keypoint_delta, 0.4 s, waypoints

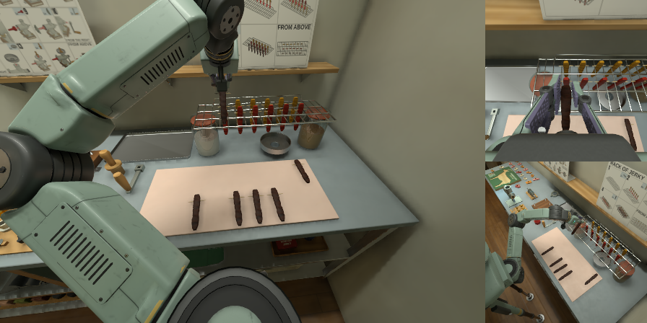R -64 163 529, -9 70 71, 99 1 11, 19. Base. Head -6 43. Camera 476, 0 68 73, 100 0 0

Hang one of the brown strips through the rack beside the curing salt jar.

R499536510504444542487444540 B500500500
